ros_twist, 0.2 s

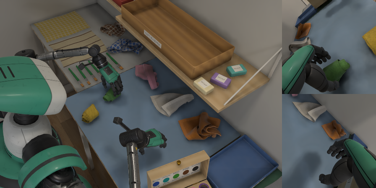R 441 -208 129, 1 0 -100, 99 11 1, 60, tips 15 9 124, 21 84 125, 4 84 125, -13 85 121, -27 87 109. L 497 211 57, 1 -2 -100, -21 98 -2, 64, tips 15 -7 124, 21 -86 125, 4 -86 125, -12 -87 122, -27 -89 109. Base. Camera 79 -652 1092, 39 54 -75, 82 -57 1

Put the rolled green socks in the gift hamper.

right_twist: {linear: {x: 0.000, y: 0.000, z: 0.000}, angular: {x: 0.00, y: 0.00, z: 0.00}}
right_gripper: {position: 0.060}
right_thumb: {thumb_x: 0.000, thumb_y: 0.000, thumb_z: 0.000}
right_index: {index_x: 0.000, index_y: 0.000, index_z: 0.000}
right_middle: {middle_x: 0.000, middle_y: 0.000, middle_z: 0.000}
right_ring: {ring_x: 0.000, ring_y: 0.000, ring_z: 0.000}
right_little: {little_x: 0.000, little_y: 0.000, little_z: 0.000}
left_twist: {linear: {x: 0.000, y: -0.004, z: -0.003}, angular: {x: 0.00, y: 0.00, z: 0.00}}
left_gripper: {position: 0.072}
left_thumb: {thumb_x: 0.000, thumb_y: 0.012, thumb_z: 0.000}
left_index: {index_x: 0.000, index_y: -0.011, index_z: 0.000}
left_middle: {middle_x: 0.000, middle_y: -0.009, middle_z: 0.000}
left_ring: {ring_x: 0.000, ring_y: -0.014, ring_z: 0.000}
left_little: {little_x: 0.000, little_y: -0.010, little_z: -0.003}
cmd_vel: {linear: {x: 0.000, y: 0.000}, angular: {z: 0.00}}
